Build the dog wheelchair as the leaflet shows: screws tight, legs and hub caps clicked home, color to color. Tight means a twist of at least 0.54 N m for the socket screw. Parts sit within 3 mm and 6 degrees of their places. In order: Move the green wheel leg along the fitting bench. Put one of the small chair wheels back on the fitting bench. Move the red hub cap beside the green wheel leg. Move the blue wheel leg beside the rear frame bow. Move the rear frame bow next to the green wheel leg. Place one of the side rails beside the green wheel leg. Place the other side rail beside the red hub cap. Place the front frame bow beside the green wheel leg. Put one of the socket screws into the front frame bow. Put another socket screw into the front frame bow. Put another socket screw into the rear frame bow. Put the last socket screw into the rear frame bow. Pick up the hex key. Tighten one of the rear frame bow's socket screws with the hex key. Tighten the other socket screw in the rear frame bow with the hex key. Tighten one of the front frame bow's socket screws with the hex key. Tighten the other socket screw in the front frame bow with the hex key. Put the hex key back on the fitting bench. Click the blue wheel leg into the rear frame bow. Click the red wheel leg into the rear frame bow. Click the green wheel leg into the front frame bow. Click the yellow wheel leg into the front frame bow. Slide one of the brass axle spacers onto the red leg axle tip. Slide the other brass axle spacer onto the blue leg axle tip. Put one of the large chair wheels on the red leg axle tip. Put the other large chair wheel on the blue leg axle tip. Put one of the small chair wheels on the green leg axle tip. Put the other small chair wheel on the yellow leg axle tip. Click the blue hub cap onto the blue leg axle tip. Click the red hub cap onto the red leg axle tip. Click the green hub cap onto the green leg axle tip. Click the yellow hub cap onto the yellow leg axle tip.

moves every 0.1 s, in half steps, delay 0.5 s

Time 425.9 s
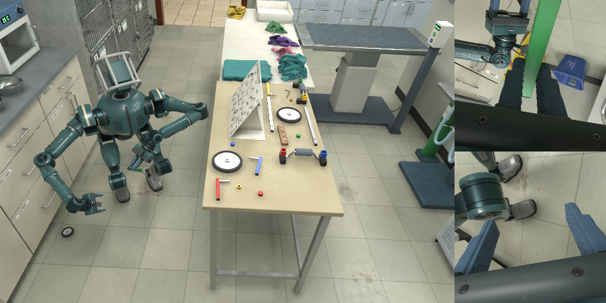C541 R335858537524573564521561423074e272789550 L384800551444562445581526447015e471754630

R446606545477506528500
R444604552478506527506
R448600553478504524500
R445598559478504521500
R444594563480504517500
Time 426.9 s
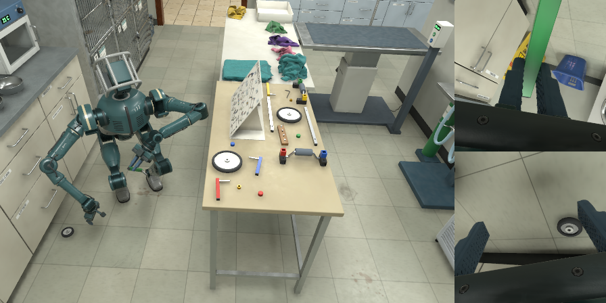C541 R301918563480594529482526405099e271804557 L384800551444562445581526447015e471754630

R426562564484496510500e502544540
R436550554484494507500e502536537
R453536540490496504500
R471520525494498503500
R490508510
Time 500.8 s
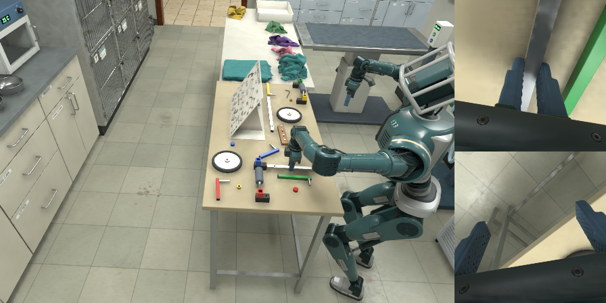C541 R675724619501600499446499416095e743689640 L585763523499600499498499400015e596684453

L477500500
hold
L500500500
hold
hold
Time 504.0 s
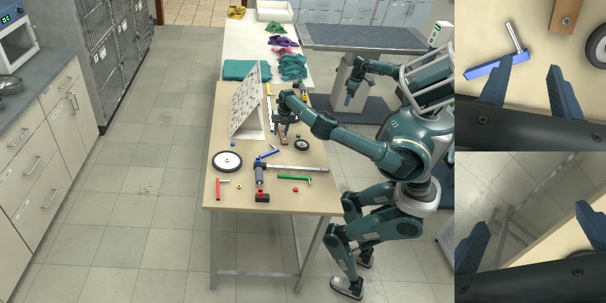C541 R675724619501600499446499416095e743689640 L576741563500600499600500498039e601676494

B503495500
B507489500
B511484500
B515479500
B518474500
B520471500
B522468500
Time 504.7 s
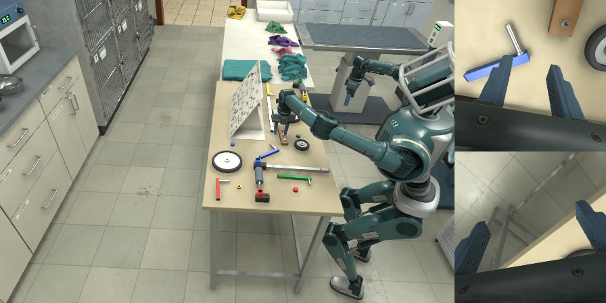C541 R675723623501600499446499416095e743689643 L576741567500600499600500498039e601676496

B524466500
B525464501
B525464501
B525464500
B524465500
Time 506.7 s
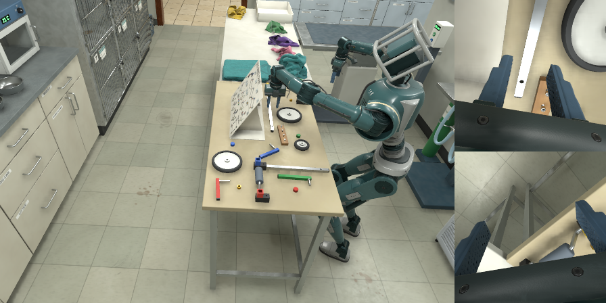C541 R671723681501600499446499416095e740689702 L572741625500600499600500498039e598676555

L500558506
L501550504
L503540503
L500534500
L500534500
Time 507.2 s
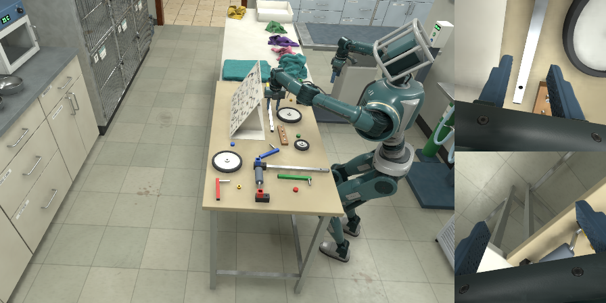C541 R671724681501600499446499416095e740689702 L572750625500600499600500498039e597679556

L500532500
L500528500
L500516500
L500506500
hold
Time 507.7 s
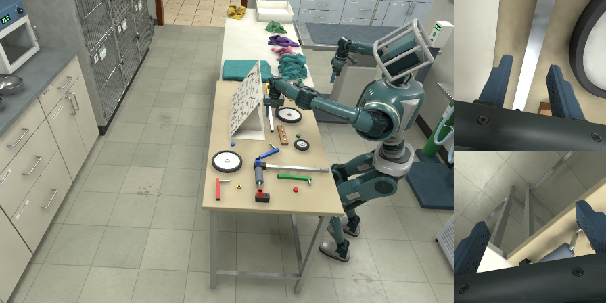C541 R671724681501600499446499416095e740689702 L573760626500600499600500498039e597685558

L500500500500500500461
hold
hold
hold
hold
hold
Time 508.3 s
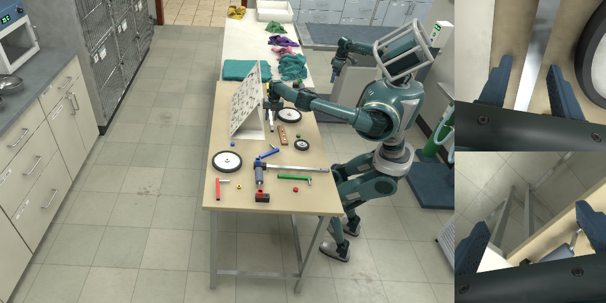C541 R671724681501600499446499416095e740689702 L573763626500600499600500498039e597687559

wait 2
L500476500
L500450497
L504428485500502500500
L509418469500506500500
L515406452501510499500
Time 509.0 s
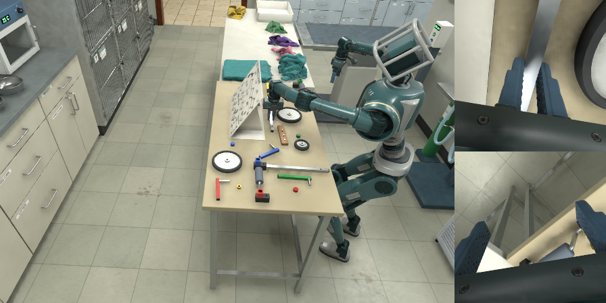C541 R671724681501600499446499416095e740689702 L573763626500600499600500498015e597687558

L521400438501514499500e494434425
L521410427500522500500
L519430420499534499500
L513458412499548499500
L508482408499560499500
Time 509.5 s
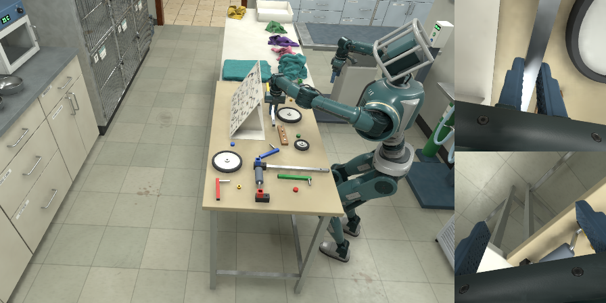C541 R671724681501600499446499416095e740689702 L574747621500600499600500495015e595676549

L504496404499568499500
L498500404499572499500
L490500407500570500500e513512412
L484500409500570500500
L477500411499570499500
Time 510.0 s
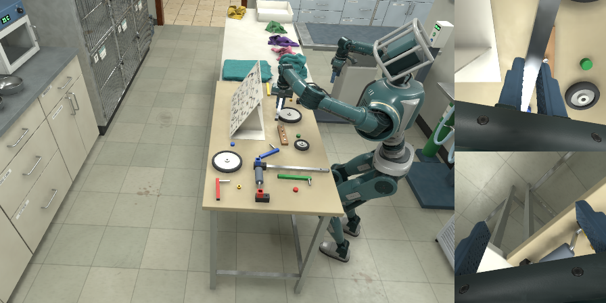C541 R671724681501600499446499416095e740689702 L579729601500600500594500465015e595667525

L472500411499568499500
L464502412500570500500
L459502415500570500500
L450508414499564501500
L446518416497554500500e519516462
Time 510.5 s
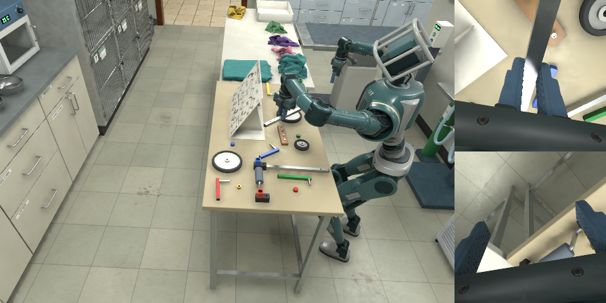C541 R671724681501600499446499416095e740689702 L577729575500600500552500414015e598672502

L442532420499542499500
L442540428500528500500
L453538446499516501500
L467528463499510501500
L483512483
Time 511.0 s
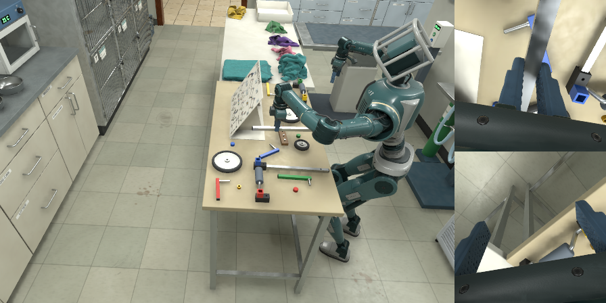C541 R671724681501600499446499416095e740689702 L566730552500600499493499400015e604679487

hold
hold
hold
B496502505
B487508518
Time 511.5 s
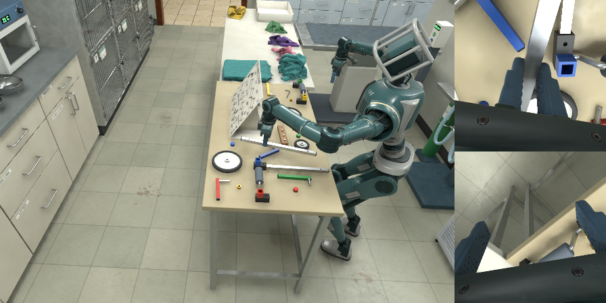C541 R671724681501600499446499416095e740689702 L554739536501600499473499404015e606683483

L501500499501500499500 B473514536
B461519551
B455522560
B456522559
B462519551
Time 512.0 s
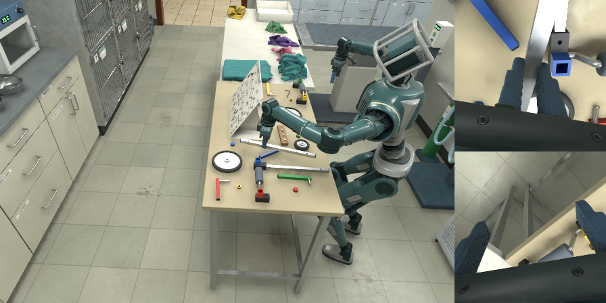C541 R669724677501600498449499414095e738689701 L557739528501600498476498403015e609683479

B472514537
B486507519
hold
hold
hold
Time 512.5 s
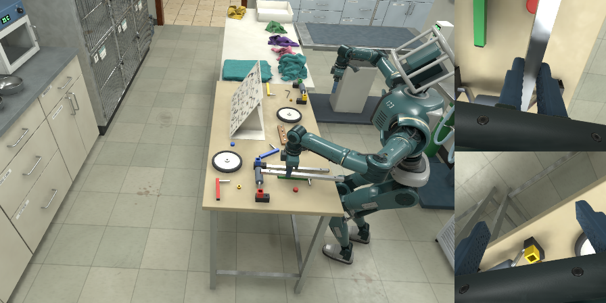C541 R663723648501600499466500406095e725689684 L581739480501600500495500400015e644683440

hold
hold
hold
L507524499
L516550499
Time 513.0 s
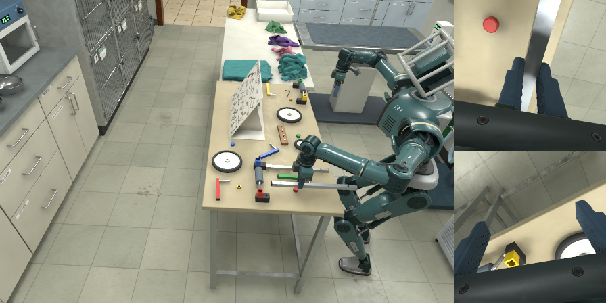C541 R663724643501600499469499405095e723689681 L586739474501600499498499400015e650683435

L518568499
L520574500
L514566500
L506550500
L500540500500500500500
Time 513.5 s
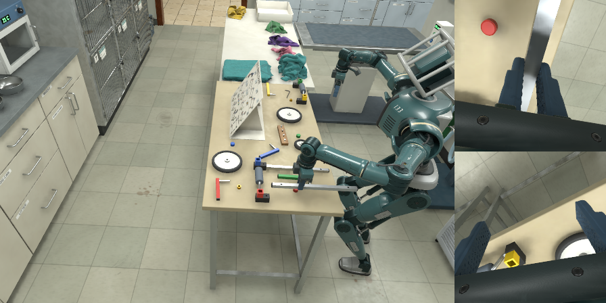C541 R663724643501600499469499405095e724689681 L588746473501600499498499400015e651685434

L496532501
L489518500
L483506500
L480500500
L479500501
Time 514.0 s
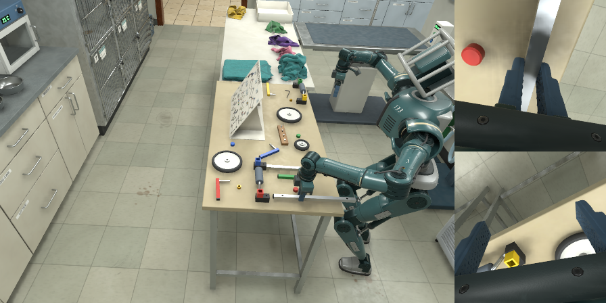C541 R663724643501600499469499405095e724689681 L591760473501600499498499400015e651689433

L476498501
L470498501e480490520
L462500501
L456500501
L459500501
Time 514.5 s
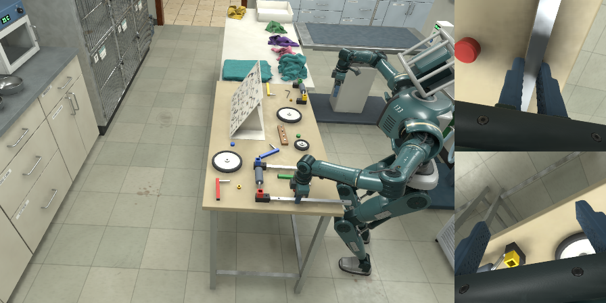C541 R663724643501600499469499405095e724689681 L586763473501600499498499400015e648689436

L463500499
L477500500
L492500500
hold
hold
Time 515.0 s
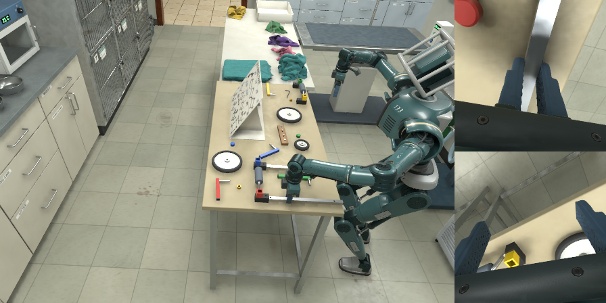C541 R663724643501600499469499405095e724689681 L576763473501600499498499400015e641688442

R491504517500512500497 L500500500500498500505
R480510536500524500500 L500500500500498500510
R467516560500538500496 L500500500500500500508
R458520577500550500488 L500498500500500500504
R452524588500556500500 L500492500
R448526595501562501490 L500482500
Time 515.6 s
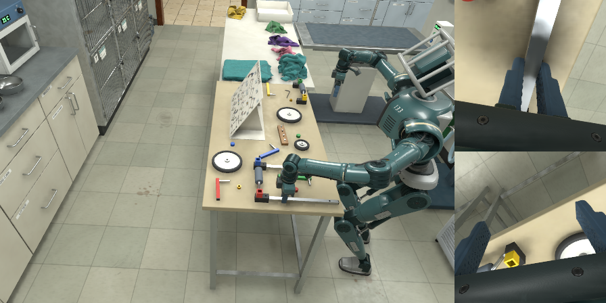C541 R662724644501600499469499405095e724689681 L573763473501600499498499400015e639688445

R446526597501564501500 L500464500
R445526598501564501495 L500448500
R445524598503564500500 L500436500
R446524597503562500500 L500432500
R449522588501558501500 L500428500
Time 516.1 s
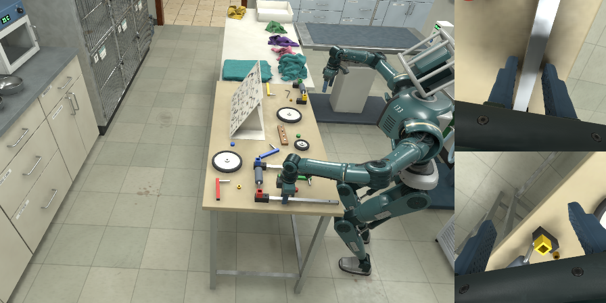C541 R652729663501600498432500427076e721691681 L573761473500600499499499400028e640688444

R457520576501552501500 L501430501
R467516560504540501500 L501442501
R475510541504526501497 L500460500
R487504521501512501500 L500480500
L500494500
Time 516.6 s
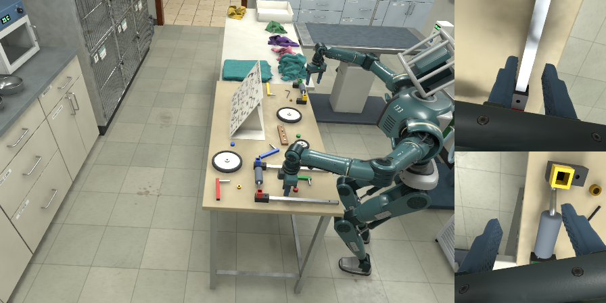C541 R636736691501600499402501482067e709692678 L573744473500600499499499400028e641683443

hold
hold
hold
hold
hold
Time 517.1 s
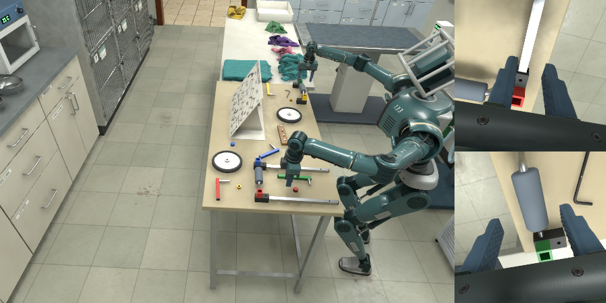C541 R631739701500600500400500504064e701693675 L573734474501600499499499400028e642680443

hold
hold
L499500501
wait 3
R499522499500502500500
R499544499
R500552500
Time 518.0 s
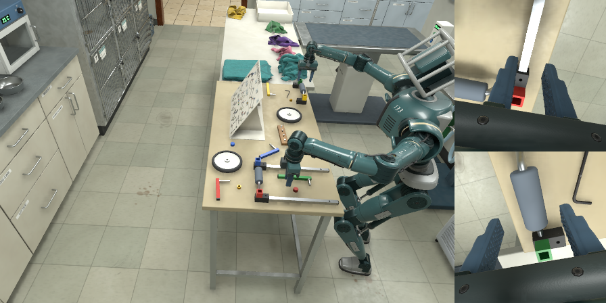C541 R631739701500600500400500504064e701692675 L573734474501600499499499400028e641680444

R500548500
R500544500
R500540500
R500536500e500508500
R500532500e497504500
R500520500
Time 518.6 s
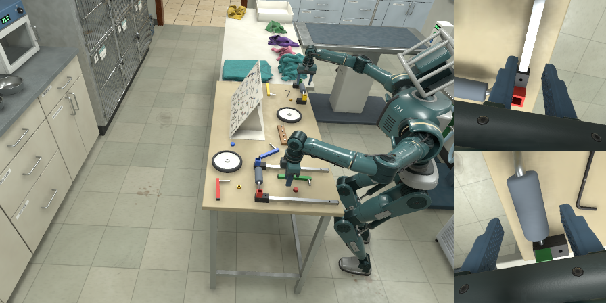C541 R631747701500600500400500504064e701696675 L573734474501600499499499400028e641680444

hold
hold
R500498500500500500460
R500498500500500500460
R500500500500500500460
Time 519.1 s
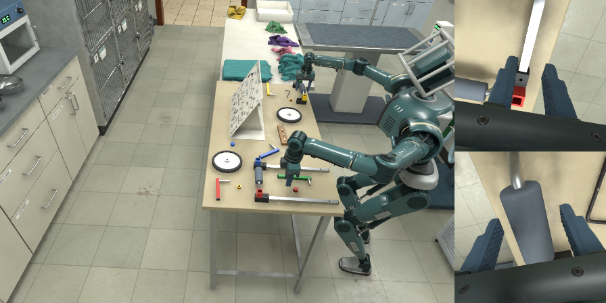C541 R631757701500600500400500504064e701699675 L573734474501600499499499400028e641680444

R500500500500500500460
R500500500500500500460
hold
hold
hold
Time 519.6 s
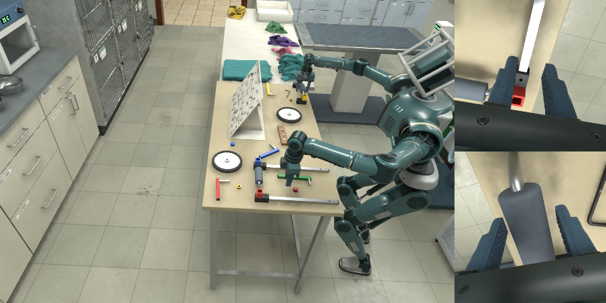C541 R631757701500600500400500504046e701699675 L573734474501600499499499400028e641680444

R500476500
R500452497
R499440482
R499446459500502500500
R498462421500504500500
R497478388500506500500
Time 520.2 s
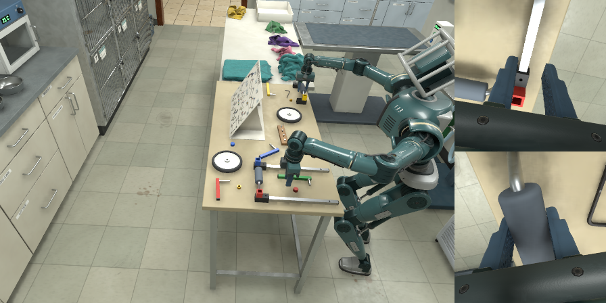C541 R631756701500600500400500504035e701698675 L573734474501600499499499400028e641680444

R498486371499506499500
R498488366499506499500
R498488363499506499500
R498488363499506501500
R498486363499506501500
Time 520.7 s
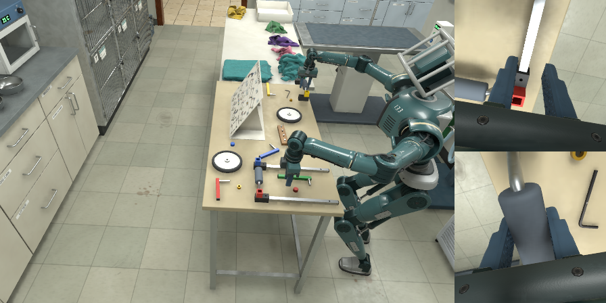C541 R631744681500600501400500508035e705695677 L573734474501600499499499400028e641680444

R498488366499506499500e455494480
R498488366499506499500e445490472
R498486366499508499500
R498486366500508500500
R498486366499506501500
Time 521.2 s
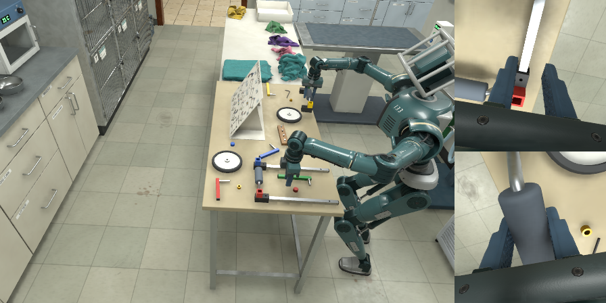C541 R630741645500600501401500514035e699695675 L573734474501600499499499400028e641680444

R498486366499506501500
R496486367500506500500
R498486366500506500500
R498488368499506501500
R499488367499506501500
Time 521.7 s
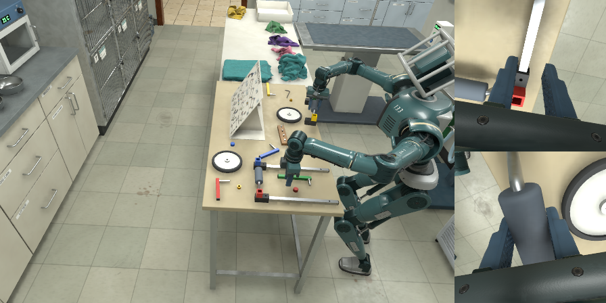C541 R630738609500600501402500520035e682693664 L573734474501600499499499400028e641680444

R498486366497506500500
R497486374500506500500
R499488387500506500500
R498492412499504501500
R498494441499502501500
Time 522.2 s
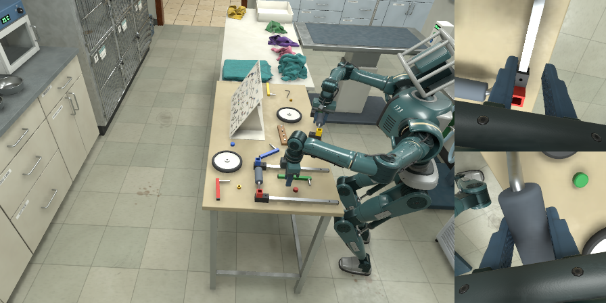C541 R629735573501600501404500526035e663691641 L573734474501600499499499400028e641680444

R498496472
hold
R500498500
hold
hold
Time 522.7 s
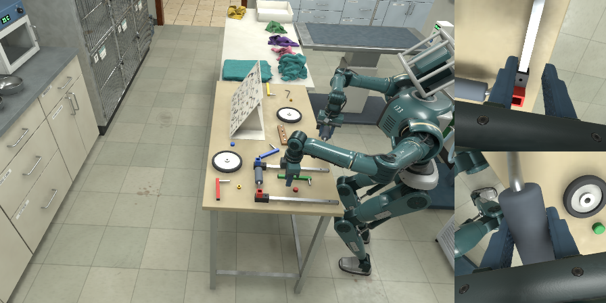C541 R628732549501600501405500530035e655688618 L573734474501600499499499400028e641680444

B498504507
B494511519
L501500496500500500500 B489519533
B485525543
B482530549
B481530550
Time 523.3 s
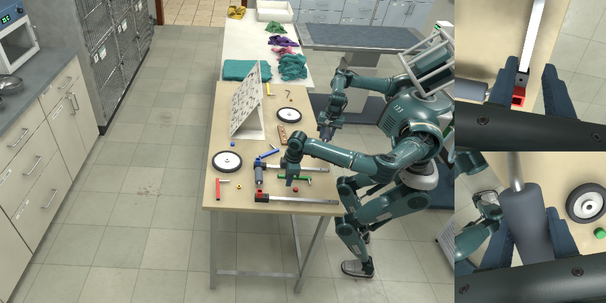C541 R628732547500600500404500529035e655688616 L573734473501600499499499400028e642680443

L500500500 B482528548
B485525543
B489519533
B493512520
hold
